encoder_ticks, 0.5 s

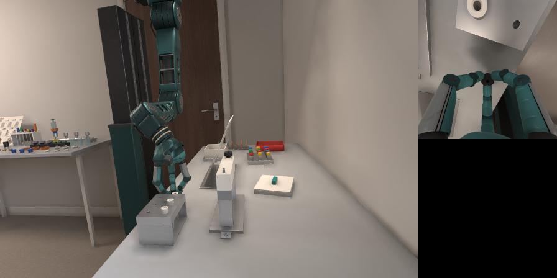R joints 85 3 89 39 -83 101, 178 -323 45, 0 0 -100, -99 13 0, 18, tips 0 -17 151, 15 9 151, -16 9 152. Torso joints 826. Base. Camera 459 -938 317, -25 95 -18, 97 24 -7
3014,2081,3062,2494,1100,3199,18,0,-17,151,15,9,151,-16,9,152,826,0,0,2048

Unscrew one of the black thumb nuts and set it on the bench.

3021,2081,2992,2500,1153,3152,4,0,-6,146,0,3,143,1,1,143,826,0,0,2048
